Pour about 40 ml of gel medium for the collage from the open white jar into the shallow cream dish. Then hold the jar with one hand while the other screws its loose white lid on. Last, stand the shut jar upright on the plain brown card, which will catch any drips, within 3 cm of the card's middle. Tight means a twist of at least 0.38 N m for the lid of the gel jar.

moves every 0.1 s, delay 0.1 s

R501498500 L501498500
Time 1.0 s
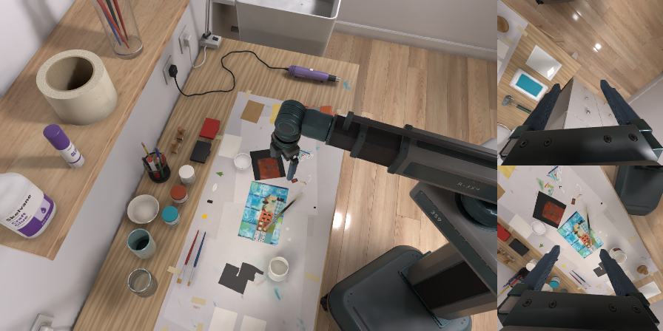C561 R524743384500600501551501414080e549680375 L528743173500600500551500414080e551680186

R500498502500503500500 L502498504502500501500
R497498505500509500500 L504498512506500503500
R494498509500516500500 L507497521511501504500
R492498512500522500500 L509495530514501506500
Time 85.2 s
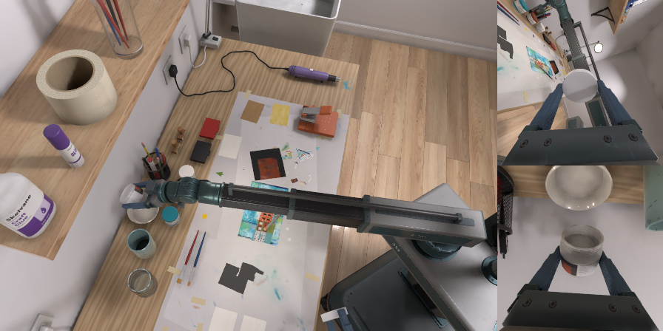C561 R400779374412546512484494401066e481750363 L554750282473500596525403507066e596750230

R501497500511494499500
R501497500511495499500
R501497500510495499500
R502497499508496499500
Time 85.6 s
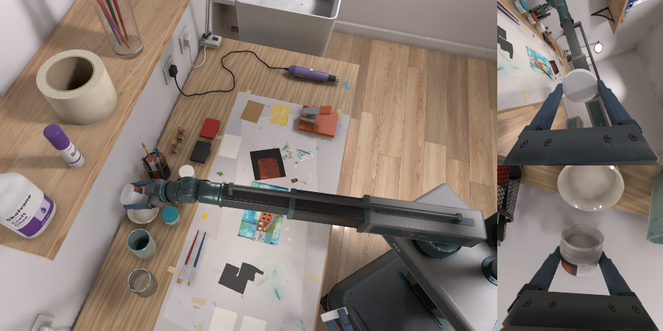C561 R400779374412546512492510401066e481750363 L554750282473500596525403507066e596750230

hold
hold
R501498500497501500500
R501498500494503501500
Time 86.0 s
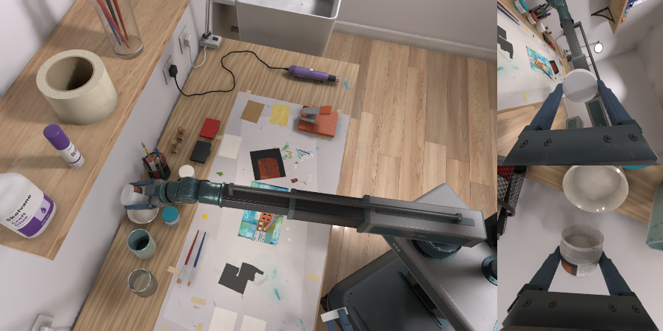C561 R400779374412546512493512401066e481750363 L554750282473500596525403507066e596750230

R501497500491505501500
R501497499490505502500
R501497499489506502500
R501497500489506502500
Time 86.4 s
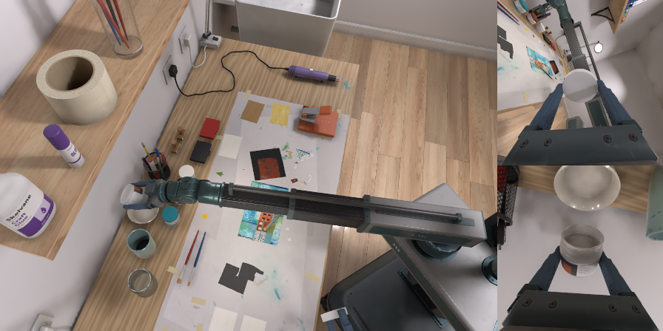C561 R400779374412546512486498401066e481750363 L554750282473500596525403507066e596750230

R501497500491505501500
R501497500493504501500
R502497500496502501500
R502497499
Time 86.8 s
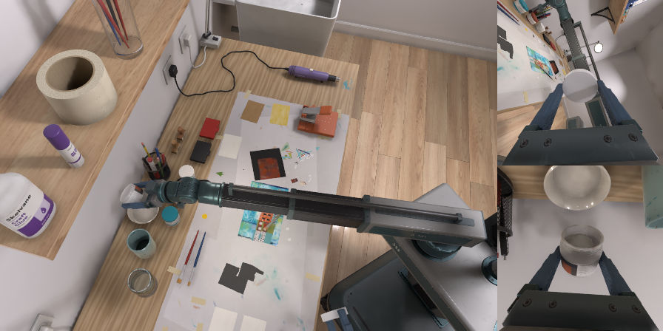C561 R400779374412546512480487403066e481750363 L554750282473500596525403507066e596750230

R501498500502498500500
R501498499506497499500
R501498500509496499500
R502497499511495499500
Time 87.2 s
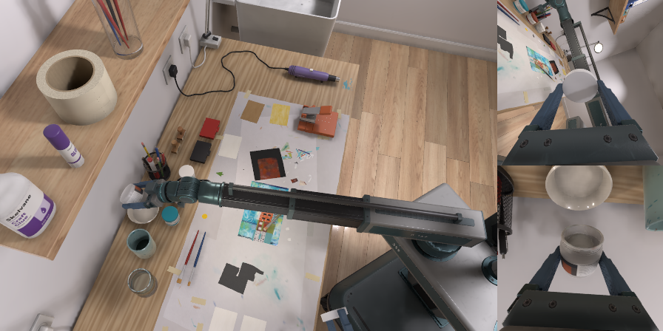C561 R400779374412546512484494402066e481750363 L554750282473500596525403507066e596750230

R501497500511494499500
R501497500511494499500
R501498500509495499500
R502498500507496499500
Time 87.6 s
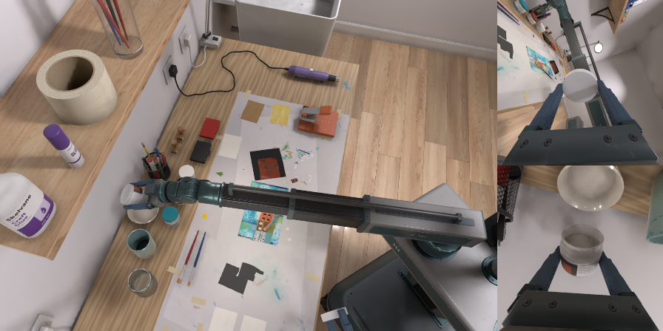C561 R400779374412546512492509401066e481750363 L554750282473500596525403507066e596750230

R502497500504498499500
R501497500
R501497499498501501500
R501497499494503501500
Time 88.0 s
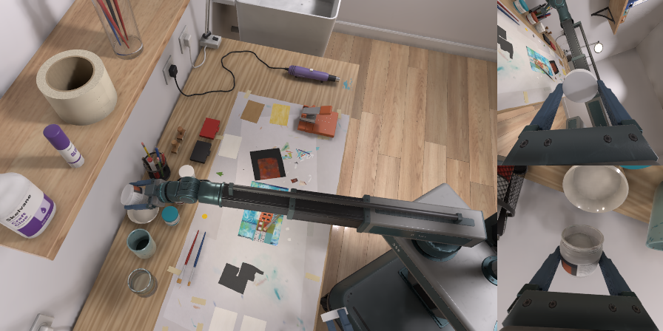C561 R400779374412546512493512401066e481750363 L554750282473500596525403507066e596750230

R501497499491505501500
R501497500491505501500
R501497500494503501500
hold
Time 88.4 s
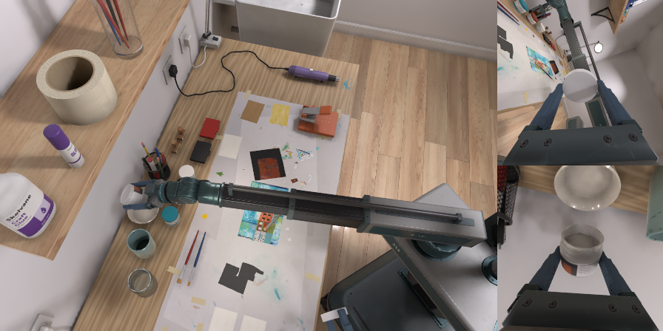C561 R400779374412546512487501401066e481750363 L554750282473500596525403507066e596750230

hold
hold
hold
hold
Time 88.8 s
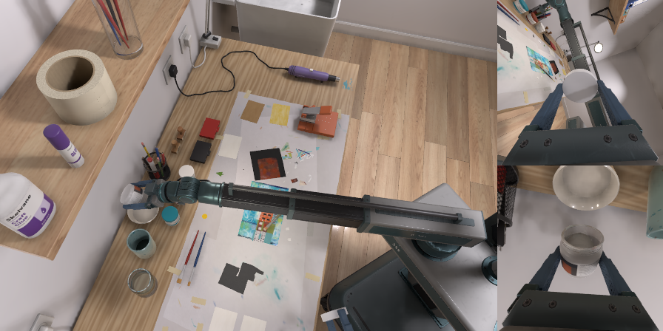C561 R400779374412546512487500401066e481750363 L554750282473500596525403507066e596750230

R502497499499501500500
R502497499495503501500
R501497499492504501500
R501497500491504501500
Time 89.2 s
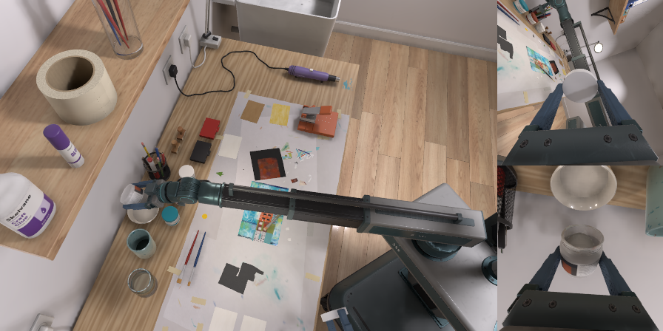C561 R400779374412546512484494402066e481750363 L554750282473500596525403507066e596750230

R501498500492504501500
hold
hold
R502497500503499500500
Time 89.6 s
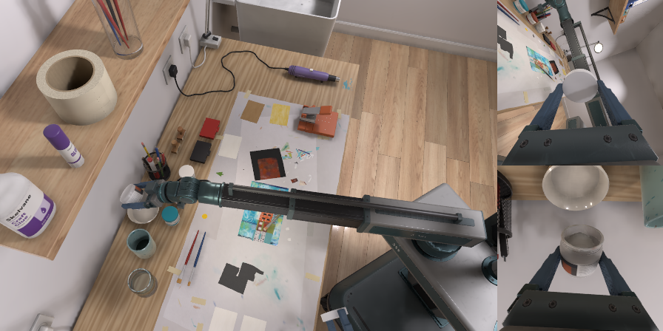C561 R400779374412546512480487403066e481750363 L554750282473500596525403507066e596750230

R502497500506497500500
R501497500509495499500
R501497500510495499500
R501498500511494499500
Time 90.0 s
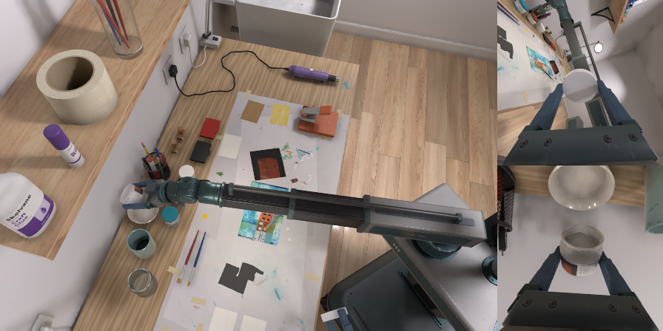C561 R400779374412546512486498401066e481750363 L554750282473500596525403507066e596750230

R501497499511494499500
R501498500509495499500
R501498500507496499500
R502497500505498499500
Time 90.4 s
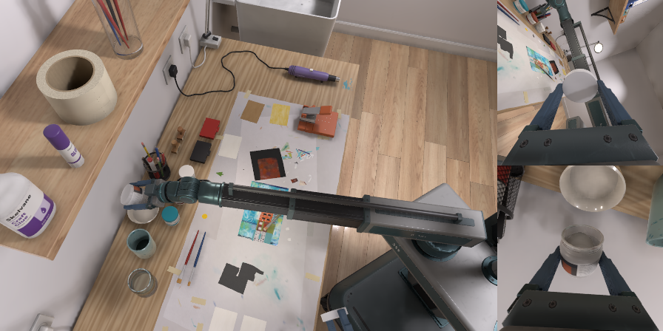C561 R400779374412546511493511401066e481750363 L554750282473500596525403507066e596750230

R502497499502500500500
R501497499497502501500
R501497500494503501500
R501497500491504501500
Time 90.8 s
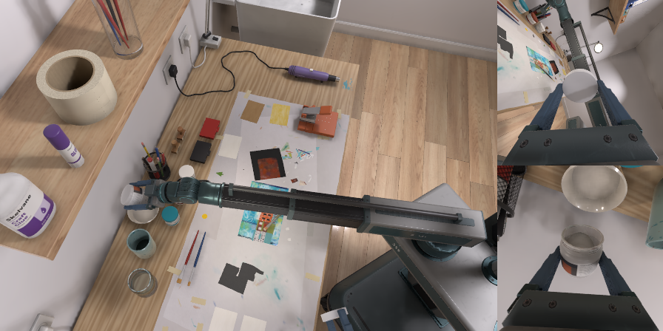C561 R400779374412546512491509401066e481750363 L554750282473500596525403507066e596750230

R501497500490505501500
R501497500489506502500
R502497500489506502500
R502497499491505501500
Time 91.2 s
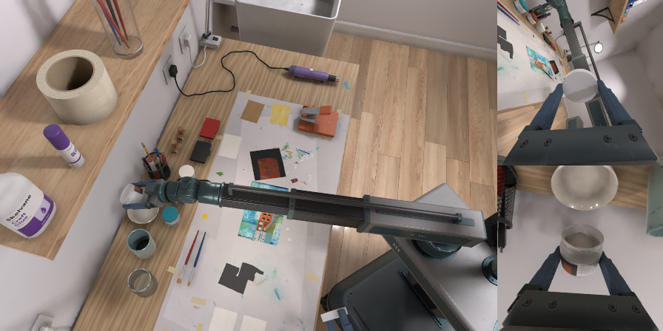C561 R400779374412546512484494402066e481750363 L554750282473500596525403507066e596750230

R501498499493504501500
R501498499496502501500
hold
R501497500502498500500
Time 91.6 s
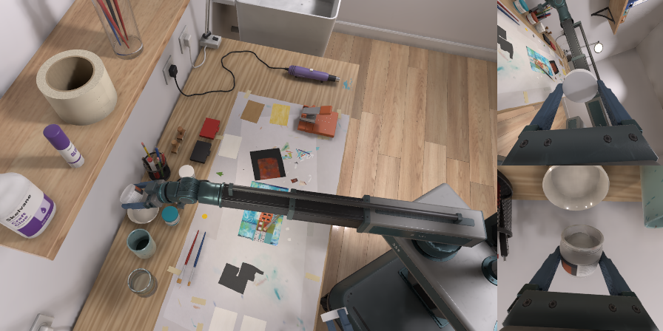C561 R400779374412546512480487403066e481750363 L554750282473500596525403507066e596750230

R501497500506497499500
R501497500509496499500
R502497499510495499500
R502497500511494499500
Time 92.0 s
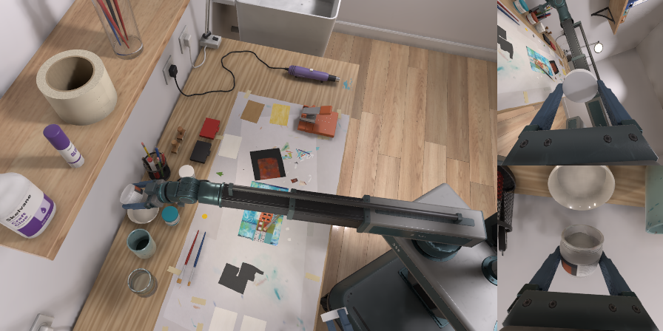C561 R400779374412546512486498401066e481750363 L554750282473500596525403507066e596750230

R501497500511494499500
R501498500510495499500
R501498500507496499500
R501498499504498499500
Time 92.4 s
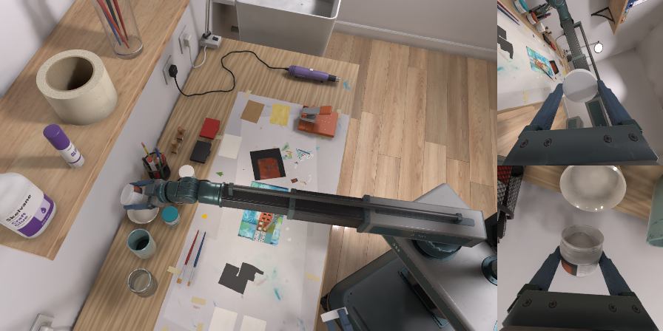C561 R400779374412546512493512401066e481750363 L554750282473500596525403507066e596750230

R501497500
R502497499498501501500
R502497500494503501500
R501497500491505501500
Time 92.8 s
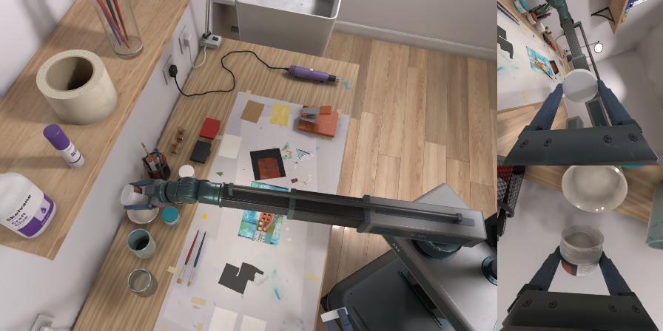C561 R400779374412546512492509401066e481750363 L554750282473500596525403507066e596750230

R501497500490505501500
R501497499489506502500
R502497500489506502500
R501497500491505501500
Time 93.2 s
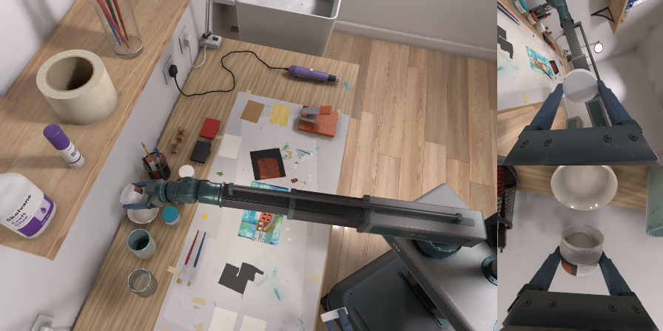C561 R400779374412546512484494402066e481750363 L554750282473500596525403507066e596750230

R501497500493504501500
R501497499496502501500
hold
R501498500502498500500
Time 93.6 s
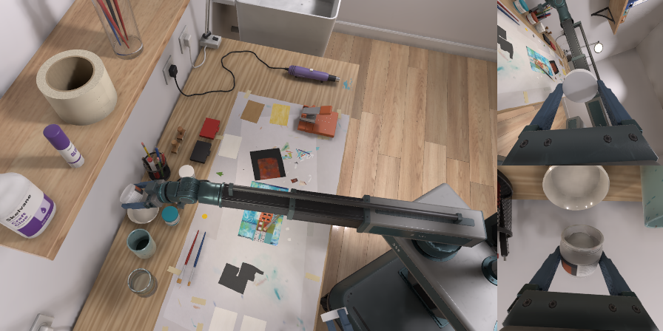C561 R400779374412546512480487403066e481750363 L554750282473500596525403507066e596750230

R501498500506497499500
R502498500509496499500
R502497499510495499500
R501497500511494499500
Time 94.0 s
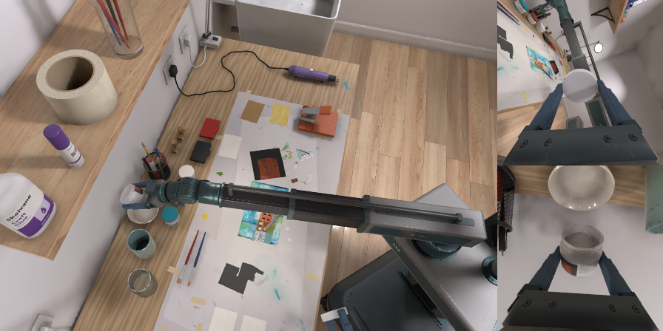C561 R400779374412546512486498401066e481750363 L554750282473500596525403507066e596750230

R501497500511494499500
R501497500510495499500
R501497500507496499500
R501498499504498499500
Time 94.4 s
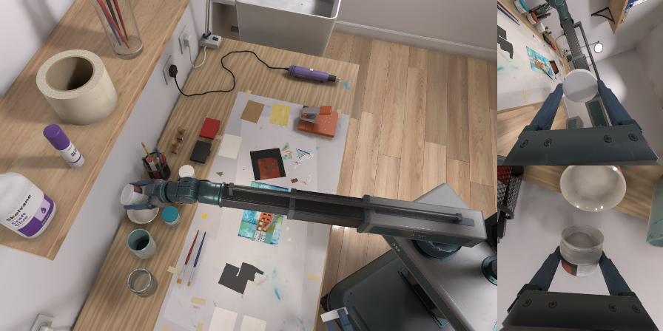C561 R400779374412546512493512401066e481750363 L554750282473500596525403507066e596750230

hold
R502497499498501500500
R502497500494503501500
R501497500491505502500
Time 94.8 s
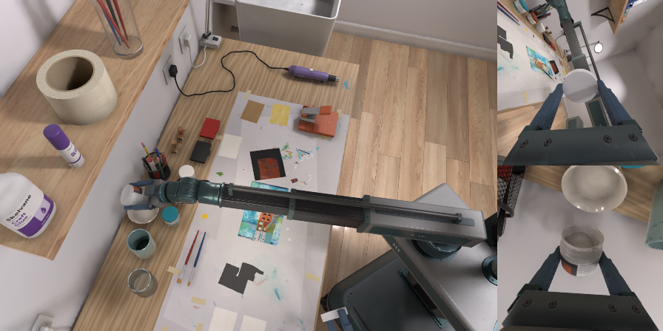C561 R400779374412546512492509401066e481750363 L554750282473500596525403507066e596750230

R501497500490505502500
R501497500494503501500
hold
hold
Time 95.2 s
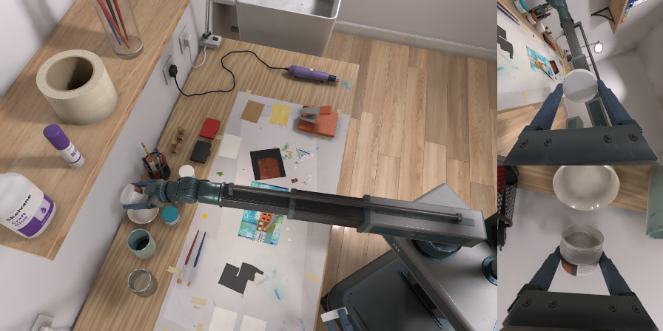C561 R400779374412546512487500401066e481750363 L554750282473500596525403507066e596750230

hold
hold
hold
hold
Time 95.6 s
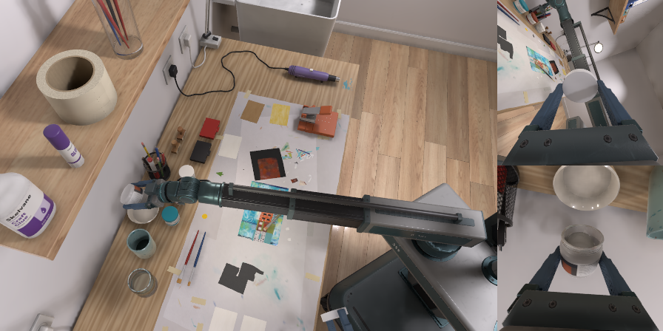C561 R400779374412546512487500401066e481750363 L554750282473500596525403507066e596750230

hold
hold
R501497499499501500500
R501496499495503501500
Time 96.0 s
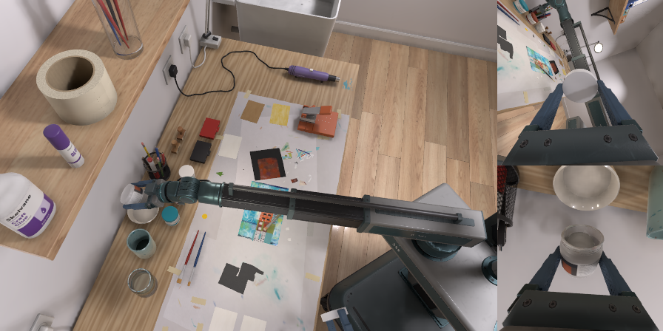C561 R400779374412546512487500401066e481750363 L554750282473500596525403507066e596750230

R501495499491504503500
R502492500491504504500
R502490500493504505500
R502488500496502505500
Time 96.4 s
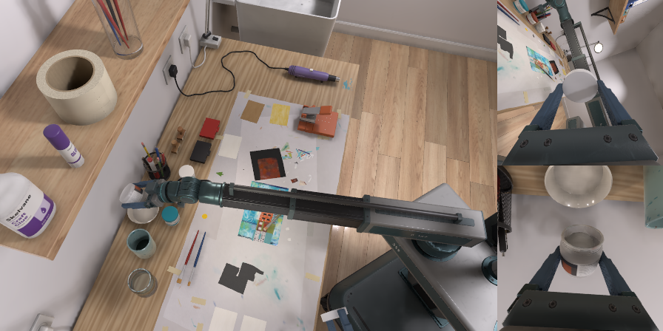C561 R400777374410543512481488403066e482750363 L554750282473500596525403507066e596750230

R502487499500500505500
R502487500504499505500
R502486499507498505500
R502487500509497504500
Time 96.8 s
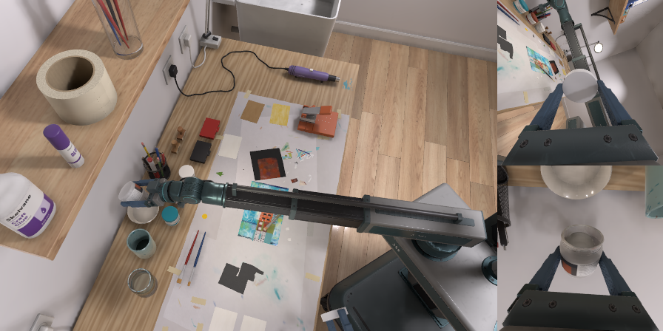C561 R400773374408536512483490402066e484750362 L554750282473500596525403507066e596750230

R503489500511496503500
R502491500512496502500
R502493499512496501500
R502496499511496500500
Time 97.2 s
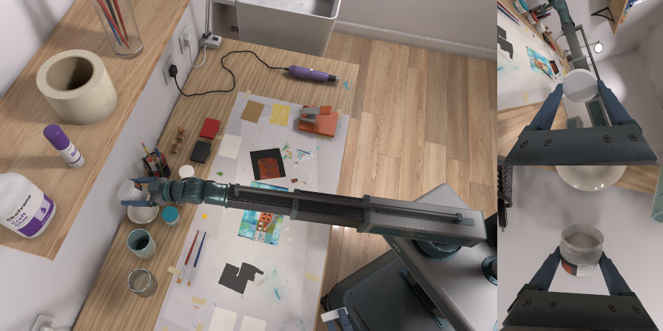C561 R401770374406532513489506401066e485750362 L554750282473500596525403507066e596750230

R502497500508497499500
R501497500505499500500
R501497500501500500500
R501497499497501500500
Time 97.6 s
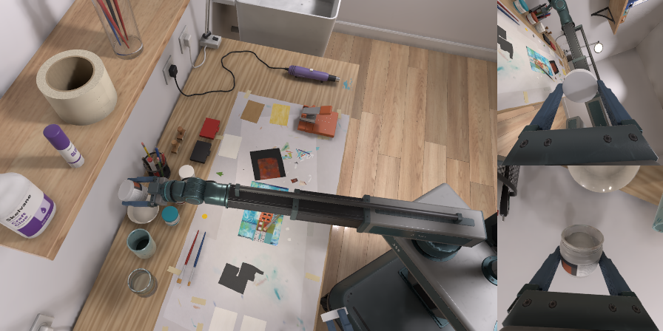C561 R401770374406531513491514401066e485750362 L554750282473500596525403507066e596750230

R501498500494502501500
R501497500491503501500
R501497500489503502500
R502497500488504502500
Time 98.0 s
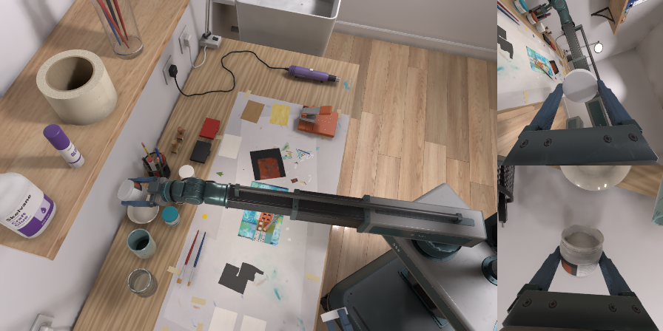C561 R401770374406531512488502401066e485750362 L554750282473500596525403507066e596750230

R502497500488504502500
R501497499490503501500
R501498499492503501500
hold
